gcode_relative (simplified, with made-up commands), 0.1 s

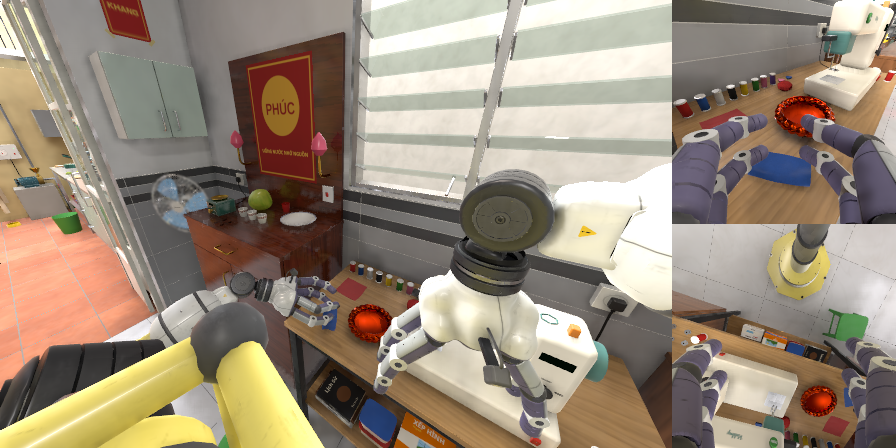R 449 130 1071, 0 0 -100, -56 83 0, 202, tips 30 -117 235, 29 116 235, -29 116 235, -29 -116 235. L 562 608 849, 79 -49 -38, -53 -85 0, 54, tips 29 40 235, 29 -40 235, -29 -40 234, -29 40 235. Camera 130 70 1500, 60 69 -41, 76 -65 0

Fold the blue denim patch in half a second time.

T2 G91 G1 X-0.4 Y-0.2 Z2.2 A0.0 B-0.1 C-3.0 S54.7
